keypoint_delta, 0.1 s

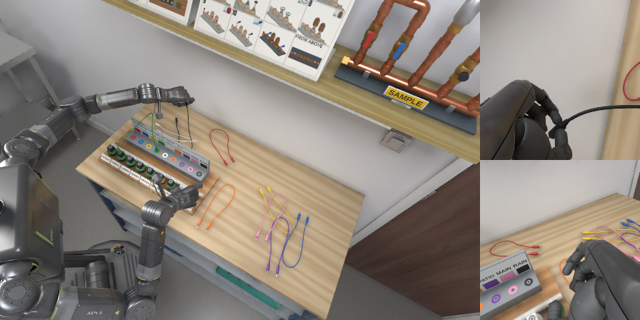R -109 953 505, -19 73 66, 96 0 27, 24, tips 17 19 106, 16 74 108, 6 43 74, -10 40 66, -21 39 60. L -156 1001 985, 25 86 45, -92 36 -16, 1, tips 18 -35 106, 18 -57 108, 7 -45 62, -10 -43 56, -22 -42 51. Base. Camera 2035, 9 83 56, 99 -10 0

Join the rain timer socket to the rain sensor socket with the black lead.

R500500500496500499505500501t500500500i500500500m500500500r500500501l500500501 L492458477538488500528487498t501494497i502507496m500500500r500500500l501501500 B500500500
